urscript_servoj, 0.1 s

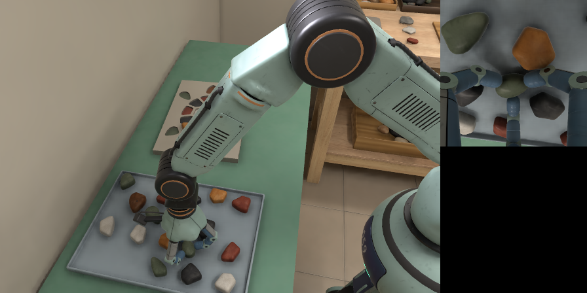R joints -4 43 100 0 33 117, 515 35 16, 0 0 -100, -38 -92 0, 31, tips 0 -24 132, 20 11 133, -20 11 133. Torso joints 322. Base. Camera 382 474 765, 9 -72 -69, -99 -11 -1
servoj([-0.0666, 0.7581, 1.7390, -0.0084, 0.5763, 2.0375])
rq_move(200)
set_thumb([0.000, -0.024, 0.132])
set_index([0.020, 0.011, 0.133])
set_middle([-0.020, 0.011, 0.133])
set_torso([0.322])
set_base([0.000, 0.000, 0.0000])

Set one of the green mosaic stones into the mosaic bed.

servoj([-0.0666, 0.7493, 1.7408, -0.0082, 0.5830, 2.0375])
rq_move(227)
set_thumb([0.000, -0.021, 0.130])
set_index([0.013, 0.008, 0.129])
set_middle([-0.013, 0.008, 0.128])
